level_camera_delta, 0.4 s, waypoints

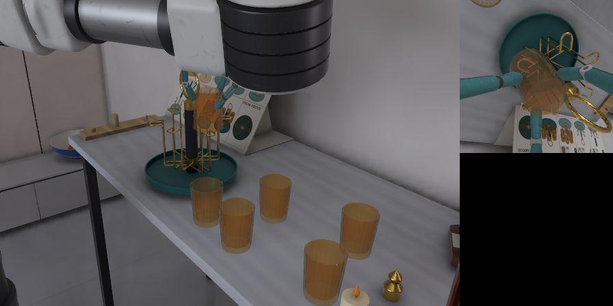R -36 260 854, -20 94 28, -55 -35 76, 50, tips 0 -26 198, 30 18 199, -29 17 199. Base. Camera 482, 0 41 91, 100 -1 0

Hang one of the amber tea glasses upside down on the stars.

R501532502497500498484t500502500i474495494m526496494 B500500500
